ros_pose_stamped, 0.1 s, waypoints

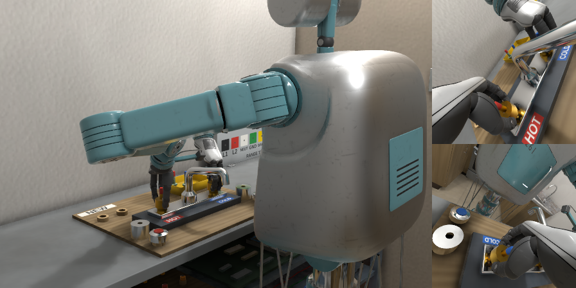R 440 -62 71, 0 -1 -100, -84 54 -1, 31, tips 15 23 124, 24 69 125, 6 70 125. L 445 142 71, 0 1 -100, -91 42 1, 30, tips 16 -24 124, 24 -69 125, 6 -70 124. Base. Camera -546 1053 546, 64 -73 -23, -75 -66 0
right_pose: {position: {x: 0.4399, y: -0.0616, z: 0.0711}, orientation: {x: -0.479, y: 0.878, z: -0.004, w: 0.001}}
right_gripper: {position: 0.0313}
right_thumb: {thumb_x: 0.0146, thumb_y: 0.0234, thumb_z: 0.1243}
right_index: {index_x: 0.0238, index_y: 0.0695, index_z: 0.1251}
right_middle: {middle_x: 0.0062, middle_y: 0.0698, middle_z: 0.1253}
left_pose: {position: {x: 0.4448, y: 0.1423, z: 0.0711}, orientation: {x: -0.539, y: 0.843, z: 0.005, w: 0.000}}
left_gripper: {position: 0.0302}
left_thumb: {thumb_x: 0.0157, thumb_y: -0.0242, thumb_z: 0.1241}
left_index: {index_x: 0.0242, index_y: -0.0691, index_z: 0.1255}
left_middle: {middle_x: 0.0063, middle_y: -0.0696, middle_z: 0.1245}
base: {forward: 0.0000, left: 0.0000, turn_left: 0.000}

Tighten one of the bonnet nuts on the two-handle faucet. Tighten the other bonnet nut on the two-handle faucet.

right_pose: {position: {x: 0.4398, y: -0.0616, z: 0.0706}, orientation: {x: -0.303, y: 0.953, z: 0.000, w: -0.001}}
right_gripper: {position: 0.0167}
right_thumb: {thumb_x: 0.0167, thumb_y: 0.0394, thumb_z: 0.1203}
right_index: {index_x: 0.0228, index_y: 0.0643, index_z: 0.1241}
right_middle: {middle_x: 0.0062, middle_y: 0.0618, middle_z: 0.1222}
left_pose: {position: {x: 0.4452, y: 0.1410, z: 0.0708}, orientation: {x: -0.368, y: 0.930, z: 0.000, w: -0.002}}
left_gripper: {position: 0.0166}
left_thumb: {thumb_x: 0.0167, thumb_y: -0.0376, thumb_z: 0.1211}
left_index: {index_x: 0.0231, index_y: -0.0617, index_z: 0.1240}
left_middle: {middle_x: 0.0056, middle_y: -0.0642, middle_z: 0.1224}
base: {forward: 0.0000, left: -0.0002, turn_left: 0.000}
